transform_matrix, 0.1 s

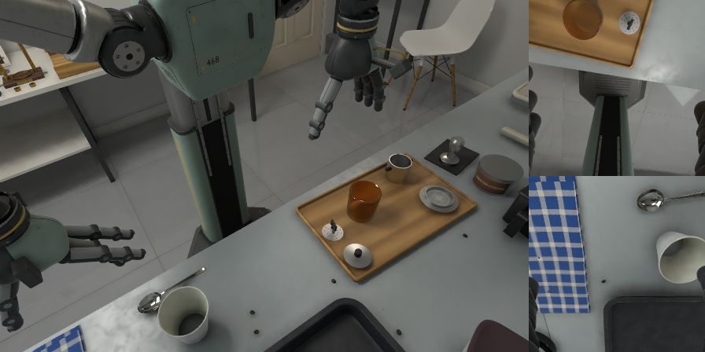R 432 -514 231, 0 2 -100, 3 100 2, 126, tips 0 -76 145, 23 103 128, 0 74 147, -23 103 128. L 487 2 316, 0 0 -100, 0 -100 0, 126, tips 0 75 145, 23 -73 147, 0 -73 147, -23 -73 147. Base. Camera 793 -413 661, -57 42 -71, 63 77 -5
right matrix: -1.000 0.029 0.003 0.432 0.029 0.999 0.022 -0.514 -0.003 0.022 -1.000 0.231; gripper: 0.126; thumb: 0.000 -0.076 0.145; index: 0.023 0.103 0.128; middle: 0.000 0.074 0.147; ring: -0.023 0.103 0.128
left matrix: 1.000 0.001 -0.002 0.487 0.001 -1.000 0.002 0.002 -0.002 -0.002 -1.000 0.316; gripper: 0.126; thumb: 0.000 0.075 0.145; index: 0.023 -0.073 0.147; middle: 0.000 -0.073 0.147; ring: -0.023 -0.073 0.147
base: 0.000 0.000 0.000

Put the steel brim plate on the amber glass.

right matrix: -0.969 0.242 0.046 0.430 0.246 0.956 0.159 -0.489 -0.006 0.166 -0.986 0.220; thumb: 0.000 -0.075 0.145; index: 0.023 0.103 0.129; ring: -0.023 0.103 0.129
left matrix: 1.000 0.009 -0.003 0.501 0.009 -1.000 0.003 0.026 -0.003 -0.003 -1.000 0.305; gripper: 0.114; thumb: 0.000 0.065 0.145; index: 0.023 -0.064 0.147; middle: 0.000 -0.064 0.147; ring: -0.023 -0.064 0.147
